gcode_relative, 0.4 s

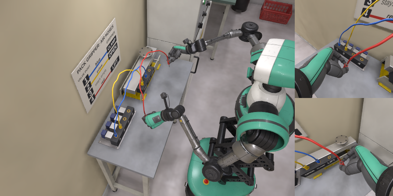R 549 -242 208, 44 50 -74, 70 -71 -7, 2, tips 16 35 124, 15 60 126, 7 45 62, -10 43 56, -22 42 50. L 560 160 140, 50 -43 -76, -60 -80 6, 2, tips 15 -34 124, 16 -58 126, 7 -45 62, -10 -43 56, -22 -42 51. Base. Camera 324 770 1188, 21 -56 -80, -94 -34 -1

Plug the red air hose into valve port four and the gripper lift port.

T1 G91 G1 X64.8 Y15.3 Z-7.0 A1.7 B-6.6 C-7.7 S0.0
T1 M100 (thumb) 0.3 7.3 -3.5
T1 M100 (index) 2.0 -7.5 -4.3
T2 G91 G1 X73.5 Y-25.7 Z-6.6 A-1.7 B-6.5 C8.8 S0.4
T2 M100 (thumb) 0.5 -2.1 -1.0
T2 M100 (index) 0.3 1.5 -1.0
